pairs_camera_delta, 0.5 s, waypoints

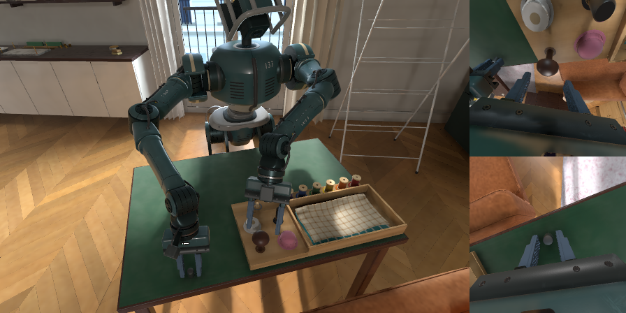R -115 298 681, 4 94 35, -100 6 -6, 32. L 74 179 671, -12 99 12, 97 14 -22, 62. Base. Camera 666, -3 -80 -61

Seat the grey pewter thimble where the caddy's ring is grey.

R: position x=+0 y=+0 z=+0 | L: position x=+39 y=-69 z=+23 rotation rx=+0.1 ry=+0.0 rz=+0.0 | base forward=+0 left=-1 turn_left=+0.0
